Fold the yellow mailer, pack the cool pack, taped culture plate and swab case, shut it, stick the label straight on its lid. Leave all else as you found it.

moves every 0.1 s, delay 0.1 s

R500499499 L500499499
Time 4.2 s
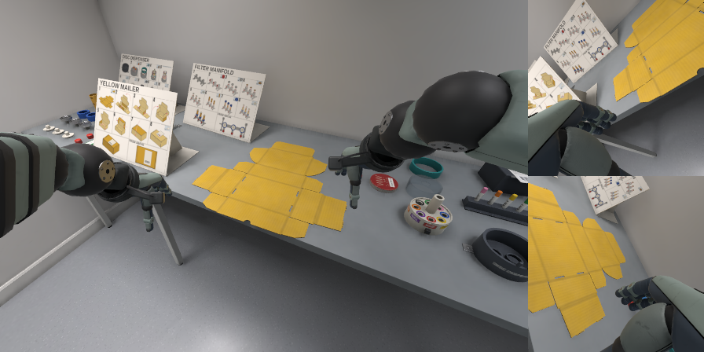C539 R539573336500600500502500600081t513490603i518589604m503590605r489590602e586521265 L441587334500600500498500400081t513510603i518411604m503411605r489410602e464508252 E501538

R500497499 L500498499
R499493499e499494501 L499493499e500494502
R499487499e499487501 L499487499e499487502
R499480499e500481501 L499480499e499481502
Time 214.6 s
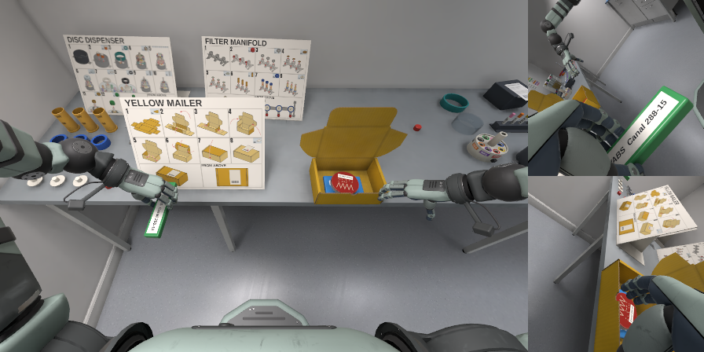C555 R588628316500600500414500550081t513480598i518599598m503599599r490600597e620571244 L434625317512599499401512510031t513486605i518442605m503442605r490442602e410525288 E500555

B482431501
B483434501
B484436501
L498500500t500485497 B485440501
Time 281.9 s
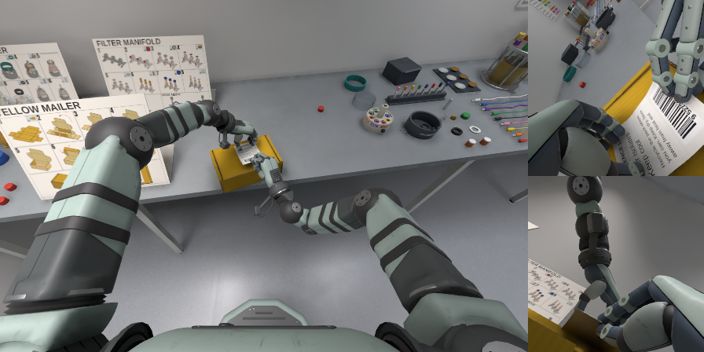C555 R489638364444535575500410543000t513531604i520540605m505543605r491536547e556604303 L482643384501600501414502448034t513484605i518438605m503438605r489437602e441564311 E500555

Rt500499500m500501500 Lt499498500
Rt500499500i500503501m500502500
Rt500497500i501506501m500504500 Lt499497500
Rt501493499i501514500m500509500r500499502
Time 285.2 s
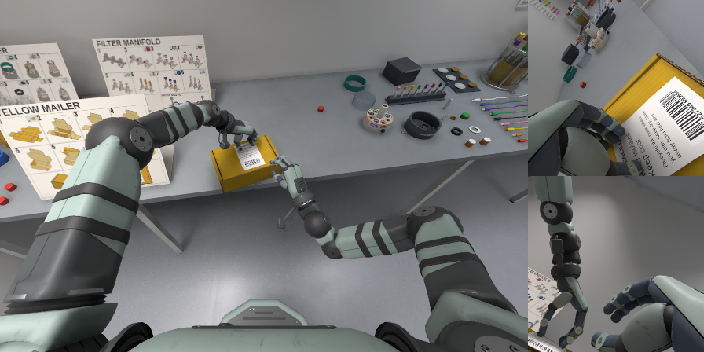C555 R505631351444535575500410543022t513522605i519556605m505556605r491534555e583606292 L482643384502600502414502448032t512482605i518438605m504437605r489437602e441564311 E500555

R499499499 L499504497
L500500494
L501492490
L504489485t501501500m500501500
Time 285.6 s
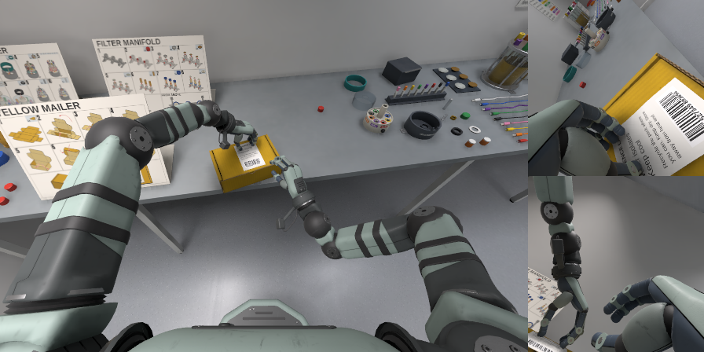C555 R505631351444536575500410543022t513522605i519556605m505556605r491534555e583606292 L482643383501600501414502448033t513483605i518438605m504437605r489437602e440562310 E500555

L506492479500500500500t500501500
L506502479
L504509486
L502511493
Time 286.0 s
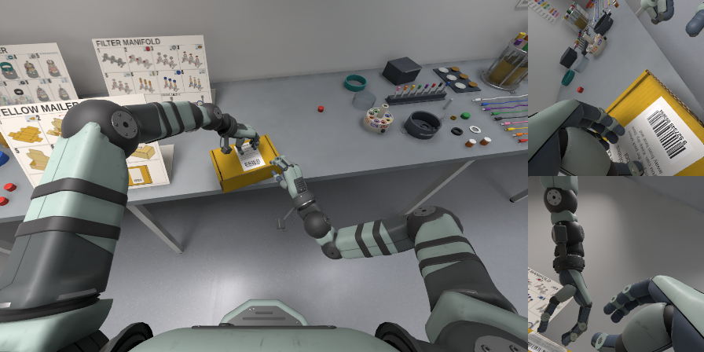C555 R505630351444535575500410543022t513522605i519556605m505556605r491534555e583606292 L484641376501600501414502448033t513484605i518438605m504437605r489437602e439555309 E500555

hold
L501499496
L502491491t499499500
L505488485
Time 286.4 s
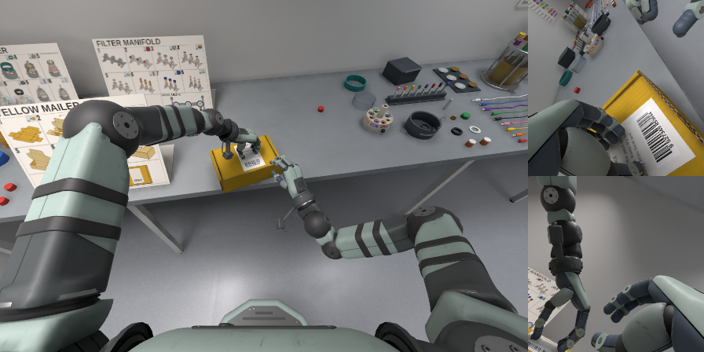C555 R505631351444536575500410543022t513522605i519556605m505556605r491534555e583606292 L485644375501600501414502448034t513484605i518438605m504438605r489437602e439555309 E500555

L507493479
L507503479
L505510486
L502511494
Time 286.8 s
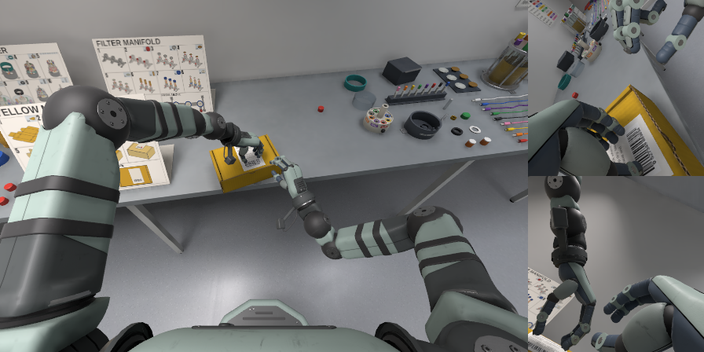C555 R505630351444535575500410543022t513522605i519556605m505556605r491534555e583606292 L488642368502600501414502448033t512483605i518438605m504438605r489437602e439549307 E500555

L501507497
hold
L499503498
L499503499t501500500
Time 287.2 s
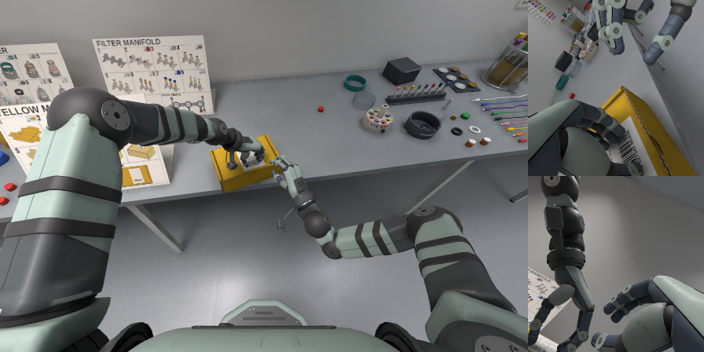C555 R505631351444536575500410543022t513522605i519556605m505556605r491534555e583606292 L489644366501600501414502448033t512484604i518438605m504438605r489437602e440550308 E500555

hold
hold
R508494502t500497500i500504500m500504501e509497497 L498492498t501504500i500497500m499495500r500497500
R516489505t500493500i500507500m500507501e518494493 L494482496500499499500t501508500i500493500m499491500r500493500
R521485505t500490500i500510500m500510500e523492490 L483475490501496498500t500511500i500490500m500489500r500490500e480478490
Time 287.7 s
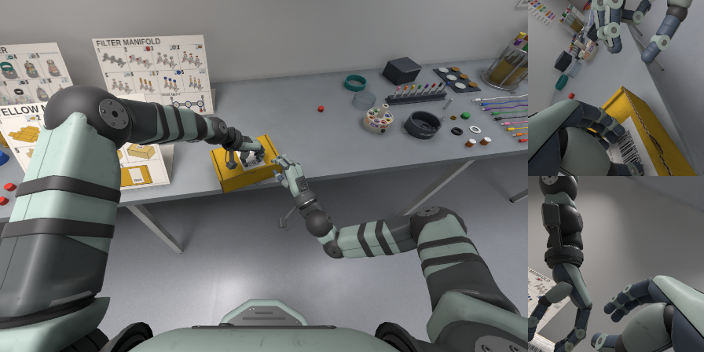C555 R507629351444536575500410543025t513520605i519558606m505558605r491534555e584606292 L488642366501600501414502448037t513485604i518436605m503435605r489436602e440549307 E500555

R520484504t500489500i500511500m500511500e523491489 L471475482502493498500t500511500i500489500m500490500r500489500e470473486
R519485504t500489500i500511500m500511500e520489491 L461478476503492497500t500511500i500489500m500490500r500489500
R519485505t500489500i500511500m500511500 L455480474503491497500t500511500i500489500m500490500r500489500
R519486506t500488500i500511500m500511500 L453482473503490497500t500511500i500490500m500489500r500489500
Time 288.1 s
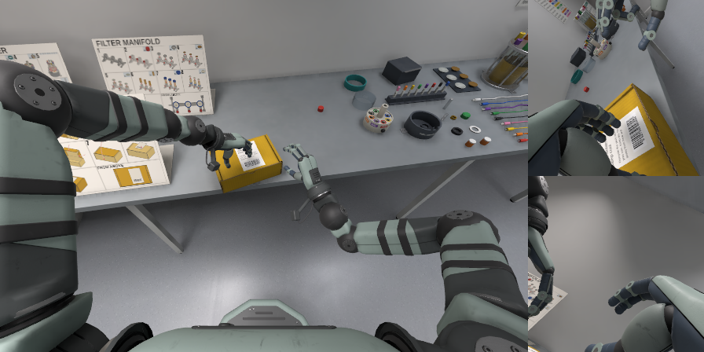C555 R515623354444536575500410543051t512508605i519571606m505571606r491534555e593602288 L475633359505600504420506441064t513499605i518422606m503422605r489422603e428538301 E500555

R518487505t500488500i500511500m500511500 L454482474503490497500t500510499i500492499m500490500r500490499
R512492502t500488499i500509500m500511500 L454482473503490496500i500494499
R505496500t500491499i500508499m500510500 L454481473503490496500
Ri500505499 L454481473502490497500
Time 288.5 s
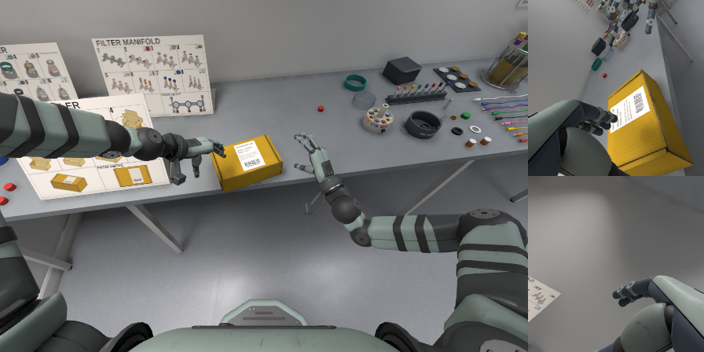C555 R522619356444536575500410543080t512493604i520585606m506585606r491534555e599596285 L456625348509599510430513430081t513510603i518413605m503411605r489411602e412529289 E500555

L457483475502491497500
L474489483501494498500
hold
L500500499
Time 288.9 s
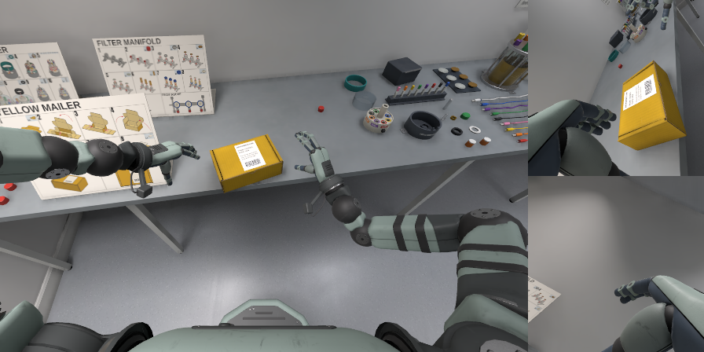C555 R522619356444536575500410543081t512489603i520589604m506590606r491534555e600596286 L443619341511598514438518423081t513510603i518411604m503411605r489411602e399525274 E500555

hold
hold
hold
R499498497
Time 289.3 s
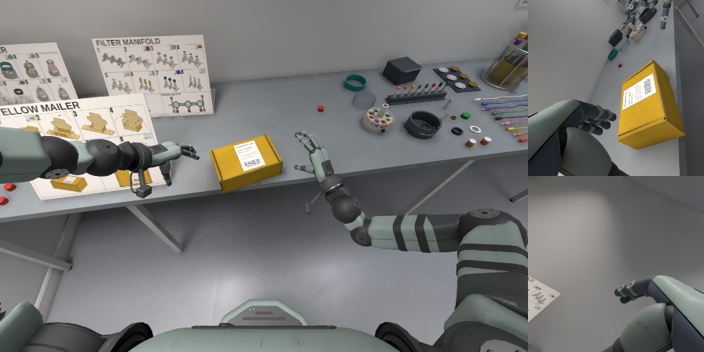C555 R522619356444536575500410543081t512489603i520589604m506590606r491534555e599596285 L443620341511599513438517423081t513510603i518411604m503411605r489411602e399525273 E500555

L500499498
R500499498 L500499499
hold
hold
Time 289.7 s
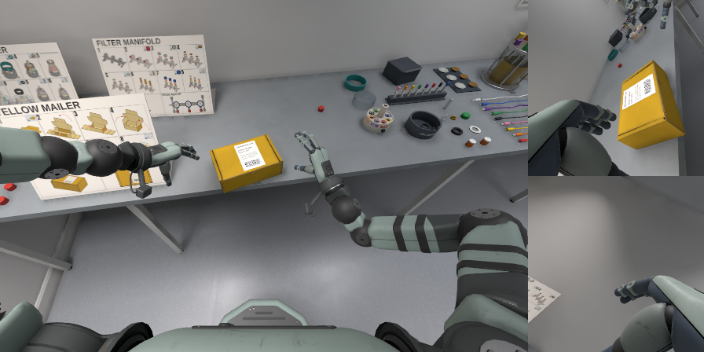C555 R522619356444536575500410543081t512489603i520589604m506590606r491534555e599596286 L443619341511599513438517423081t513510603i518411604m503411605r489411602e399525273 E500555

hold
hold
hold
hold
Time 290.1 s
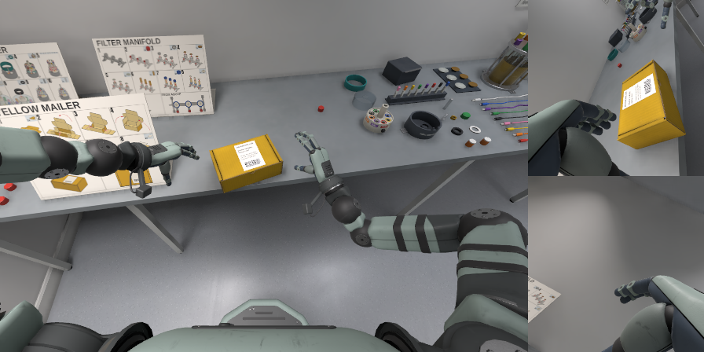C555 R522619356444536575500410543081t512489603i520589604m506590606r491534555e599596286 L443619341511599513438517423081t513510603i518411604m503411605r489411602e399525273 E500555

hold
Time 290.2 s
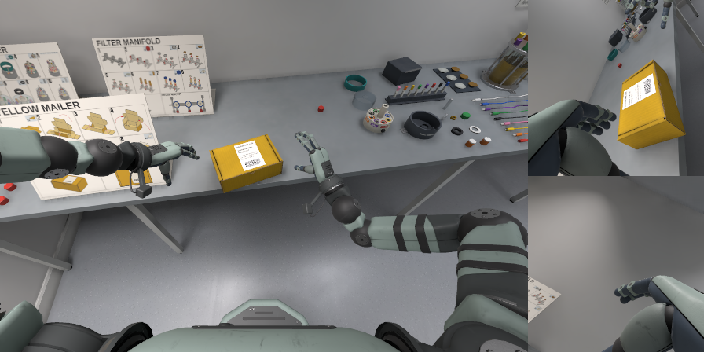C555 R522619356444536575500410543081t512489603i520589604m506590606r491534555e599596286 L443619341511599513438517423081t513510603i518411604m503411605r489411602e399525273 E500555

hold
hold
hold
hold
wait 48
done
